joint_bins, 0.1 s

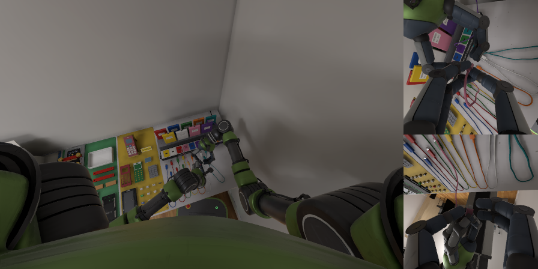R joints -17 7 83 66 -103 123, 347 18 148, -62 22 -75, 1 -96 -29, 18, tips 0 -19 129, 12 16 131, -12 17 130. L joints -50 -29 125 7 -71 73, 326 23 163, 72 -4 -69, -59 -56 -58, 0, tips 0 5 142, 12 -7 146, -12 5 142. Torso joints 816. Base. Head 3 62. Camera 97 4 953, 47 2 -88, 5 -100 0

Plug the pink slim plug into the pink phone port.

128 129 127 128 128 128 37 128 128 128 128 128 128 128 128 128 128 128 128 128 128 128 0 128 128 128 128 128 128 128 128 128 128 128 128 128 128 128
